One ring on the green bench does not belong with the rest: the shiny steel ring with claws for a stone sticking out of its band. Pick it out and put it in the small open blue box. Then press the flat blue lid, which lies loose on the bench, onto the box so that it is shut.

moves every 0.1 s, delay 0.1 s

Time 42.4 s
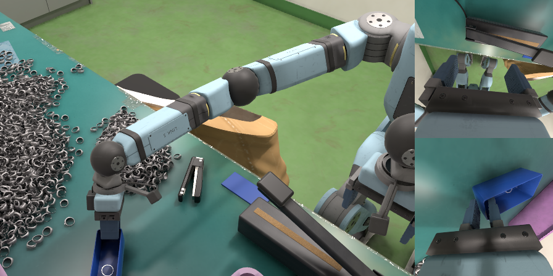C544 R440704386495590456508457410020e516665474 L567647358500600500426500567094e654644334

hold
R500500500500500500497
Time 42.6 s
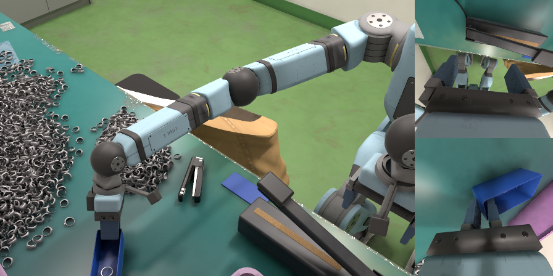C544 R440704386495590456508457410014e516665474 L567648358500600500426500567094e654644334

R500500500
R500500500500500500497
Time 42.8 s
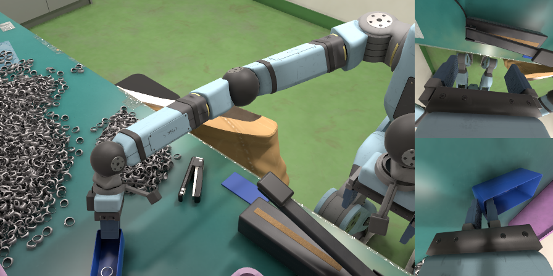C544 R440704386495590456508457410014e516665474 L567648358500600500426500567094e654644334

hold
R500501502500500500511
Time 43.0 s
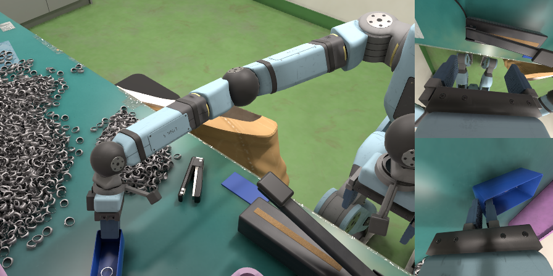C544 R440704386495590456508457410011e516665474 L567648358500600500426500567094e654644334

R499502507
R499502511500499501500
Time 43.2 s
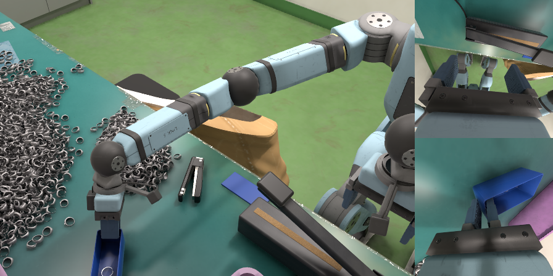C544 R439704388495590456509457410022e515666476 L567648358500600500426500567094e654644334

R499501512
R499501513500500500500
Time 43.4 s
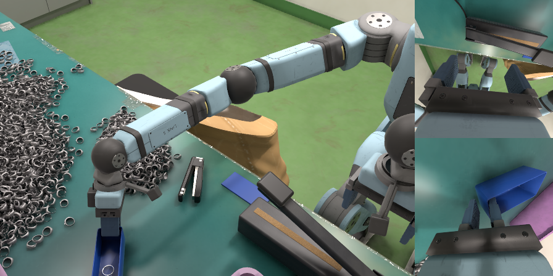C544 R439704390495590456510457410022e514667480 L567648358500600500426500567094e654644334

R499501513
R499499512
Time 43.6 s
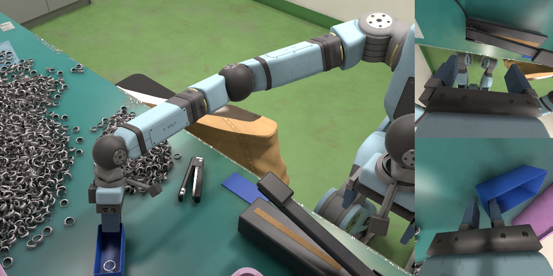C544 R439704394495590456509457410022e513668483 L567648358500600500426500567094e654644334

R500494510
R500487509
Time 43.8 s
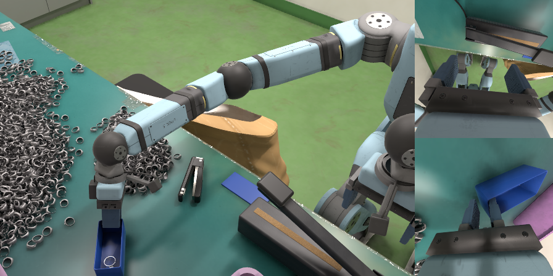C544 R439702396495590456509457410022e512668486 L567648358500600500426500567094e654644334

R500479507
R499479506
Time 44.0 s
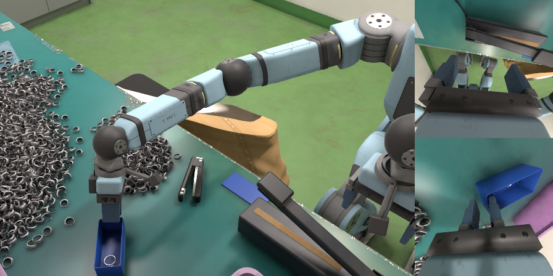C544 R439699397495590456509457410022e511666489 L567648358500600500426500567094e654644334

R500488502
R500497500
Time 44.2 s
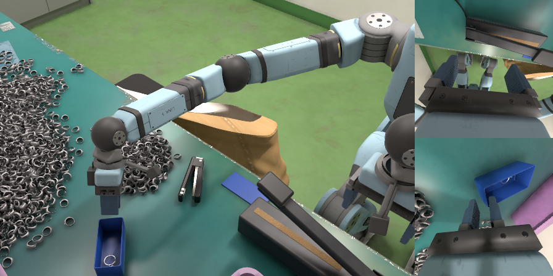C544 R439696398495590456509457410022e511665489 L567647358500600500426500567094e654644334

hold
hold
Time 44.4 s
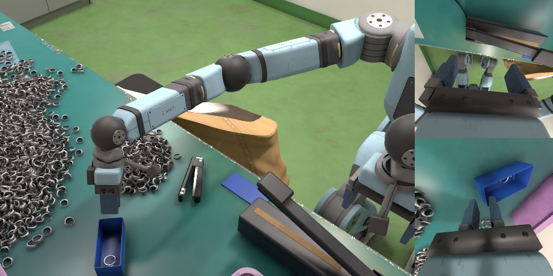C544 R439696397495590456509457410022e511665489 L567648358500600500426500567094e654644334

R510497505499502496500
R521494509499504492500
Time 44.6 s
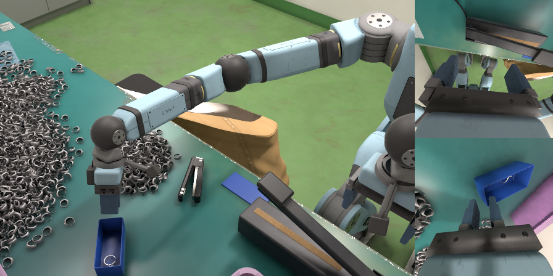C544 R441695398497590456507456410022e510665491 L567648358500600500426500567094e654644334

R530492514498506488500
R538489516498508484500
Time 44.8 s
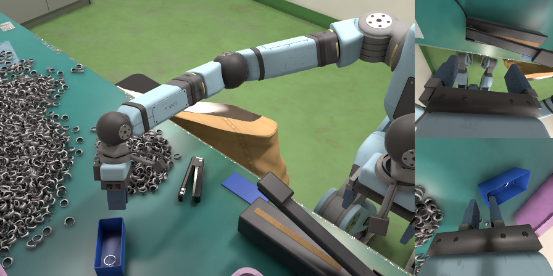C544 R447693401502589455499455411022e509667498 L567648358500600500426500567094e654644334

R544488519499509482500
R548487519499509481500
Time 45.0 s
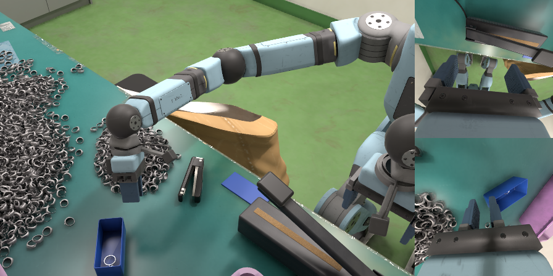C544 R459690406513587453484455412022e509669507 L567648358500600500426500567094e654644334

R549487518499509480500
R548489518500509480540
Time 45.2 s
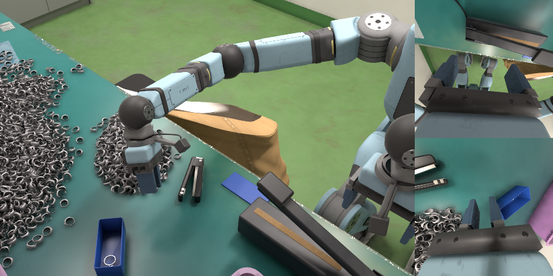C544 R467688409519585451474457414022e509671515 L567648358500600500426500567094e654644334

R549492518501509480540
R549496517501508480540
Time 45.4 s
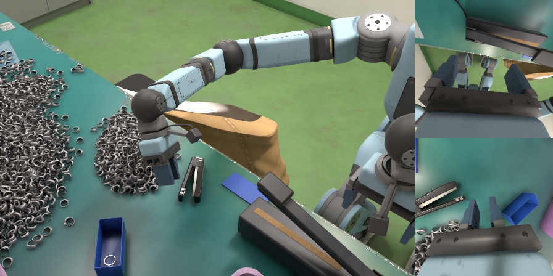C544 R481686414530581450459463416050e509672522 L567648358500600500426500567094e654644334

R549501517502508479535
R549505517503508479500
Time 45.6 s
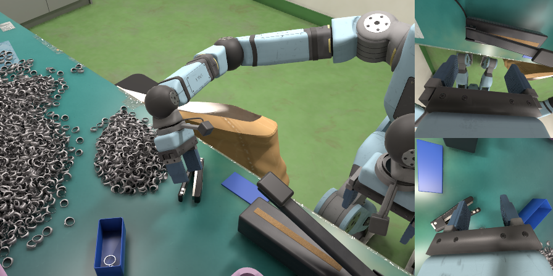C544 R489686416537578449451469418070e511674529 L567648358500600500426500567094e654644334

R550510516503507480500
R550514514503507481500
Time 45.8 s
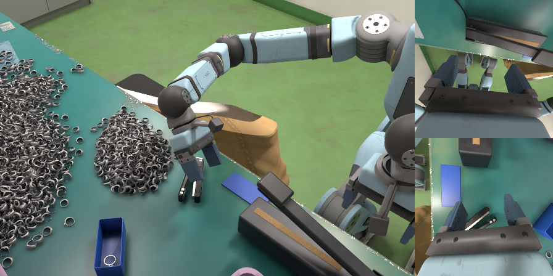C544 R500688420545573448443479421074e512676536 L567648358500600500426500567094e654644334

R546515513503506482500
R539514512503505484500
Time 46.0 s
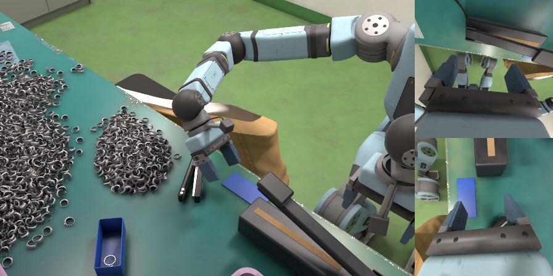C544 R512692423553566447436491424074e514677542 L567648358500600500426500567094e654644334

R528511509503503488500
R518507506502501492500
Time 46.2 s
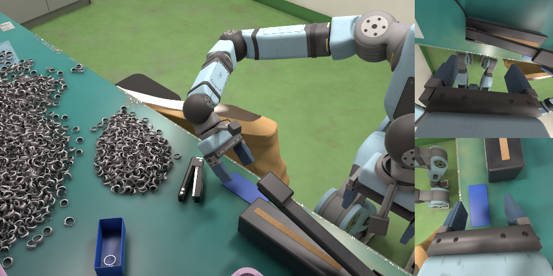C544 R517694425556564447434497425074e515678545 L567647358500600500426500567094e654644334

R509504504501501496500
hold
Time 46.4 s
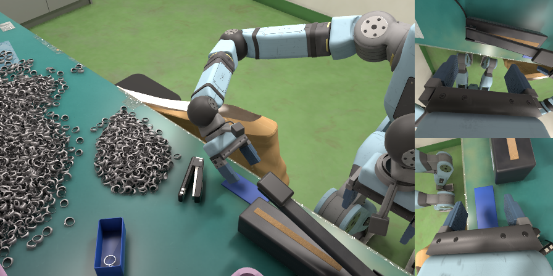C544 R519695426558562447433499426074e516678547 L567648358500600500426500567094e654644334

R501500501500500499500
hold
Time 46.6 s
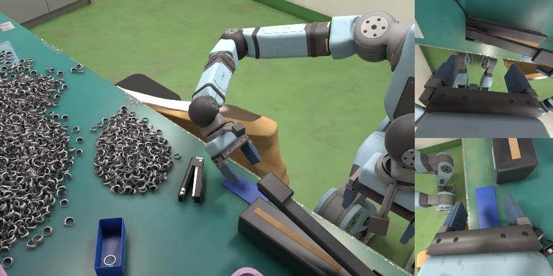C544 R519695426558562447433500426074e516678547 L567648358500600500426500567094e654644334

hold
R501508499
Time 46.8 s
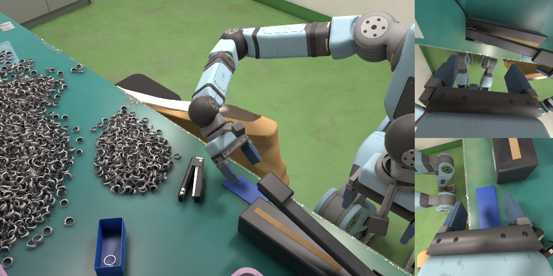C544 R519695426559562447433500426074e516678547 L567648358500600500426500567094e654644334

R502517498
R502522497
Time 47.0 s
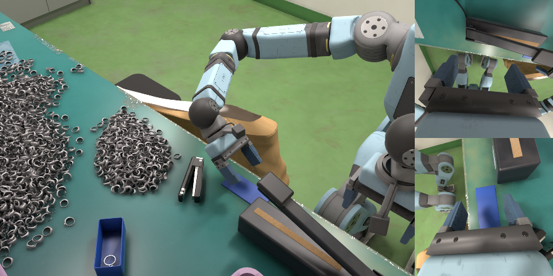C544 R520698426559562447433500426074e516679547 L567648358500600500426500567094e654644334

R502521498
R502518499
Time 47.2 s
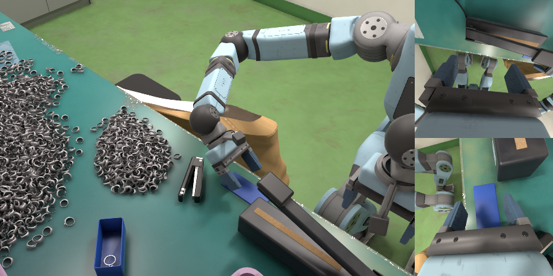C544 R520703425559562447433500426074e517681546 L567648358500600500426500567094e654644334

R500513500
R500511501
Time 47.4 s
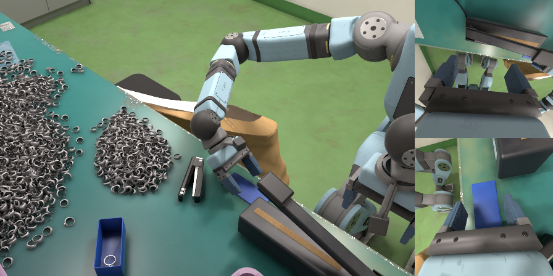C544 R520706425559562447433500426074e517682546 L567648358500600500426500567094e654644334

R500510501
R500506500
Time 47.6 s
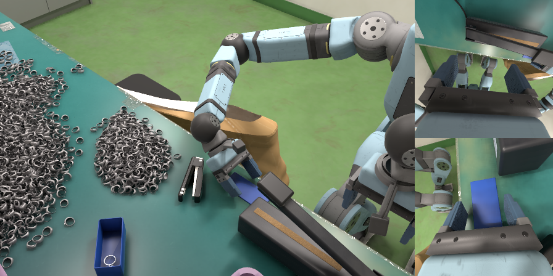C544 R520709425559561447433500426074e517683547 L567647358500600500426500567094e654644334

hold
R500501500500500500491
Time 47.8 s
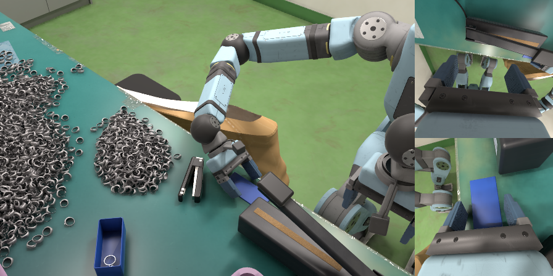C544 R520709425559561447433500426074e517683547 L567647358500600500426500567094e654644334

hold
R500501500500500500491
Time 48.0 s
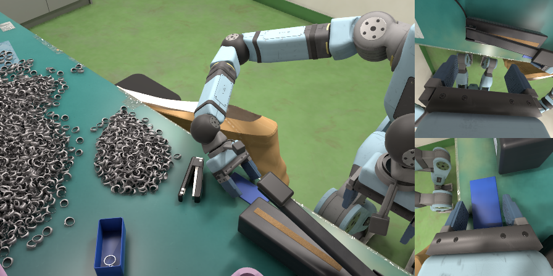C544 R520709425559561447433500426065e517683547 L567648358500600500426500567094e654644334

R500501500500500501491
R500501500500500501491
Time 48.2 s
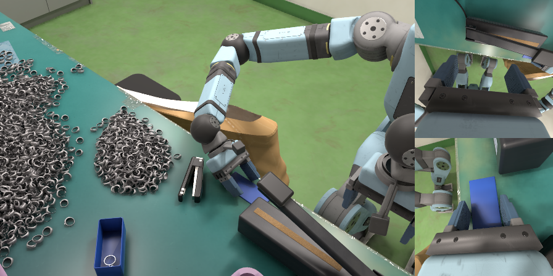C544 R520709425558562447433500426057e517683547 L567648358500600500426500567094e654644334

R500501500500500500500
hold
R500501499500500500491
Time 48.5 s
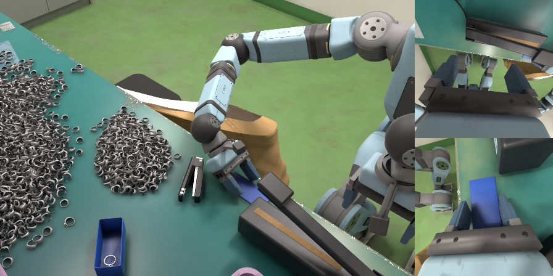C544 R520709425559561447433500426057e517683547 L567648358500600500426500567094e654644334

hold
hold
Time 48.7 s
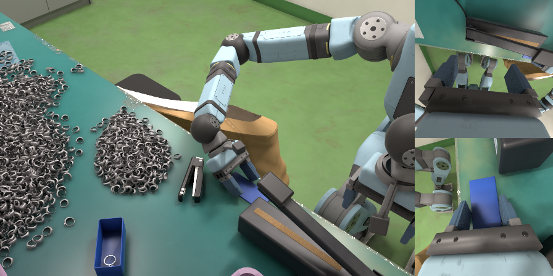C544 R520709425559562447433500426057e517683547 L567647358500600500426500567094e654644334

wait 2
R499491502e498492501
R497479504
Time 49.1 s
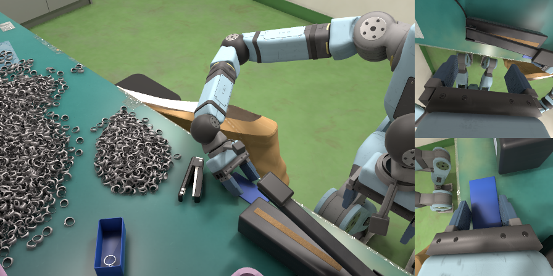C544 R520709425559561447433500426057e517681547 L567648358500600500426500567094e654644334

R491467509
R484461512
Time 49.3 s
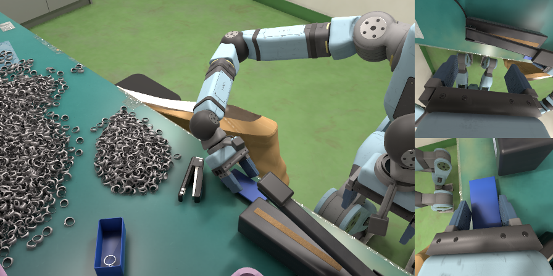C544 R519703426558562447433500426057e517679548 L567648358500600500426500567094e654644334

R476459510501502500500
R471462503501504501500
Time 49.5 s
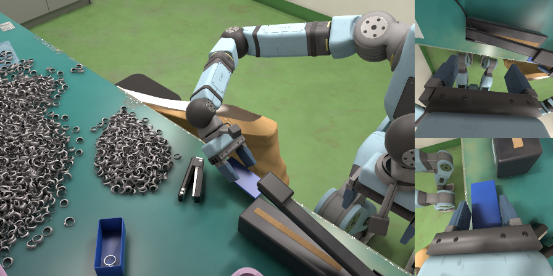C544 R515694429558562447433500426058e516675549 L567647358500600500426500567094e654644334

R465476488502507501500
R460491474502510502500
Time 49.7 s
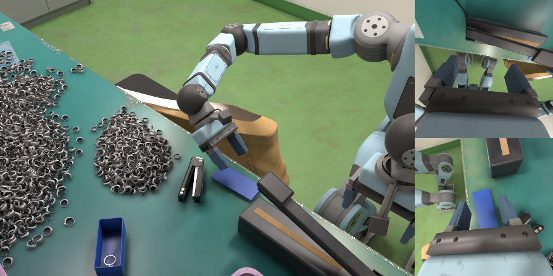C544 R508686429555563445430500429058e515674545 L567647358500600500426500567094e654644334

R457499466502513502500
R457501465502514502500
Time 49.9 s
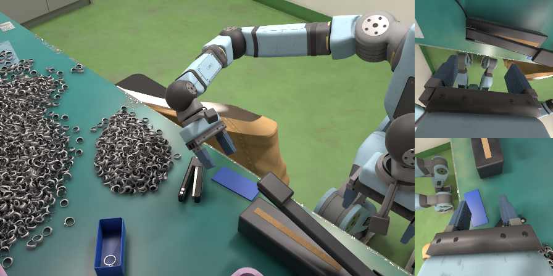C544 R498685423550564442424501435058e513675538 L567648358500600500426500567094e654644334

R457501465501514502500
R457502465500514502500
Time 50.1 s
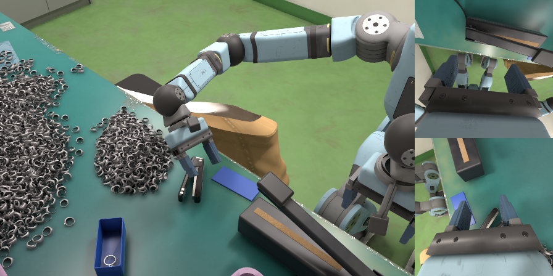C544 R489685415543566438418501443052e511676529 L567647358500600500426500567094e654644334

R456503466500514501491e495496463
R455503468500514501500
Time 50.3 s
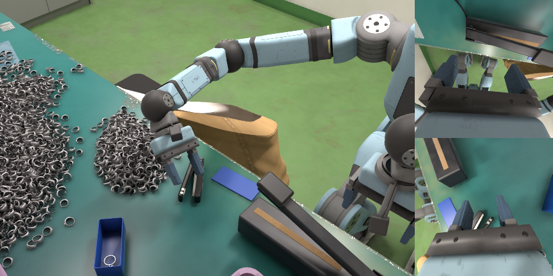C544 R479685407537566434412500452048e510675521 L567648358500600500426500567094e654644334

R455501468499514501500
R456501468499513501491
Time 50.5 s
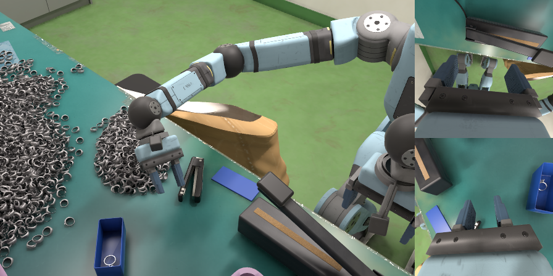C544 R469685401530566431408500461039e510674512 L567647358500600500426500567094e654644334

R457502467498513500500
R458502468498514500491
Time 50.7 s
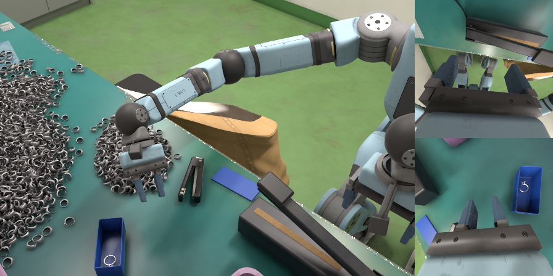C544 R460685394523565428405500470030e510672502 L567648358500600500426500567094e654644334

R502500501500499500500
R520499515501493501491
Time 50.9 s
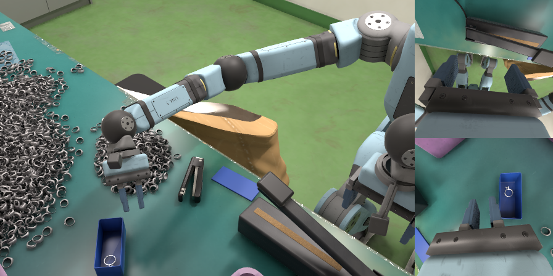C544 R453685388519564426403501476021e510672499 L566648358500600500426500567094e654644334

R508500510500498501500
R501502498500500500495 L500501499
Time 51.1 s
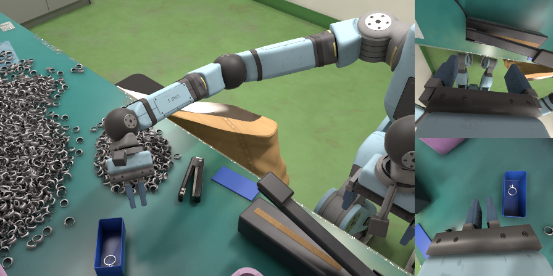C544 R458685392522565427404500471012e510672502 L567647358500600500426500567094e654644334

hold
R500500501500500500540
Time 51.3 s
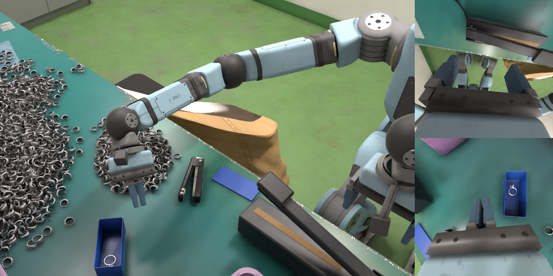C544 R458685392522565427404500471004e510673502 L567648358500600500426500567094e654644334

R506500506500499500540
R514501511501496500540
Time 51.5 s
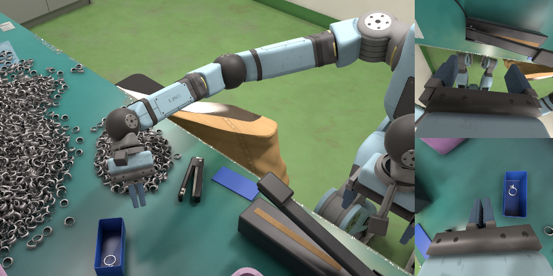C544 R459685393522565427404500471027e510673504 L567648358500600500426500567094e654644334

R523501518501492500540
R531500524500490500528 L500499501
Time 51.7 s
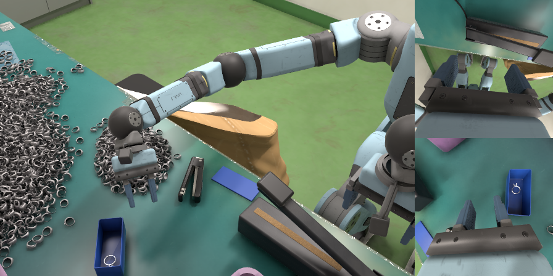C544 R462685395525565429406500467056e510674509 L567648358500600500426500567094e654644334

R537501528500488500500 L500499501
R541501529500487500500
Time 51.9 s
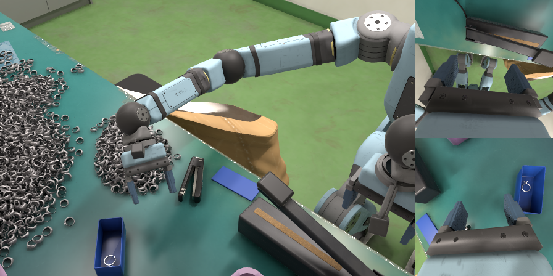C544 R469685401530565431408500460074e510675517 L567647358500600500426500567094e654644334

R542502530500486500500
R541503530500486499500
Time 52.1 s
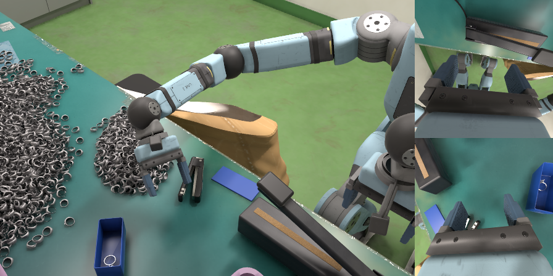C544 R479686407537566434413500451074e511676525 L567647358500600500426500567094e654644334

R540505529500486499500
R541507528500486499500
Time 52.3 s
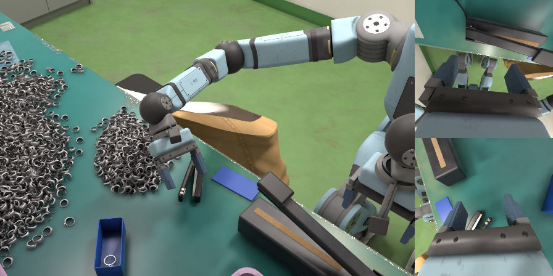C544 R490687416545566439420500440074e512677532 L567647358500600500426500567094e654644334

R540510527500486499500
R539513525500486499500
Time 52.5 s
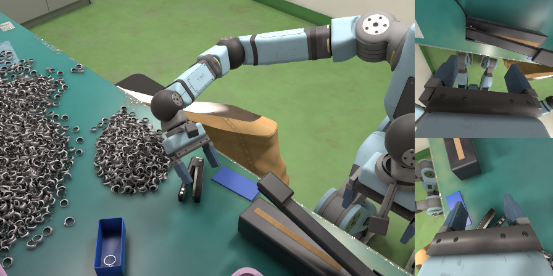C544 R497688420550565443425500434074e513677538 L567647358500600500426500567094e654644334

R536514521500487499500
R532514518499489499500e505499518
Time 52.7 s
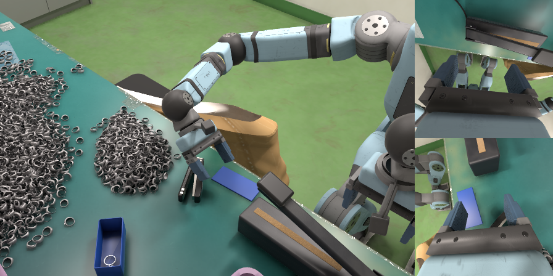C544 R507692426557565449433500425074e515678542 L567647358500600500426500567094e654644334

R523511514499491499500
R514507510500494499500 L500500500
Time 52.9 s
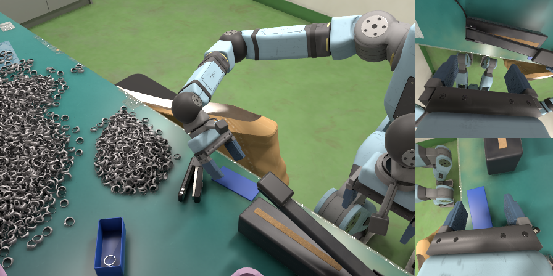C544 R512694429560564452437500422074e516677546 L567647358500600500426500567094e654644334

R508504505
R504503502500499500500
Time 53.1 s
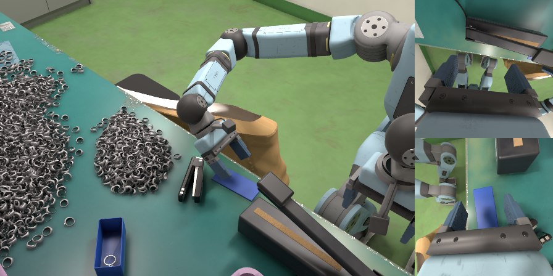C544 R514696431562564454440500420074e516678547 L567648358500600500426500567094e654644334

R501502501500499500500
hold
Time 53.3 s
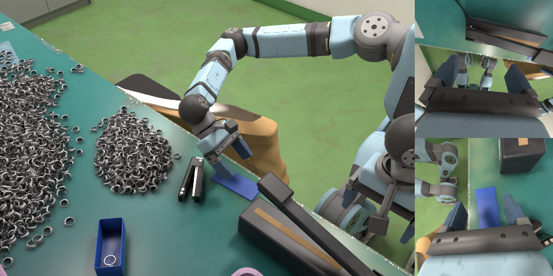C544 R515696431562564455441500419074e516678547 L567647358500600500426500567094e654644334

R500500500
hold
